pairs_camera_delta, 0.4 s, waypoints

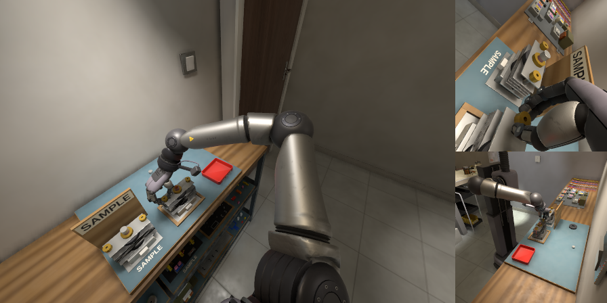R -201 149 526, 2 74 68, -77 44 -45, 12, tips 14 28 104, 20 53 105, 5 53 105, -8 34 52. Base. Camera 583, 0 -74 -67

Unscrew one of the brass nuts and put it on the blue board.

position x=-1 y=-1 z=+0 rotation rx=-1.3 ry=-43.3 rz=-39.1 grip=-12 thumb thumb_x=-1 thumb_y=+11 thumb_z=-4 index index_x=-1 index_y=-8 index_z=-2 middle middle_x=+0 middle_y=-6 middle_z=-2 ring ring_x=+0 ring_y=+0 ring_z=-3 | base forward=+0 left=+0 turn_left=+0.0
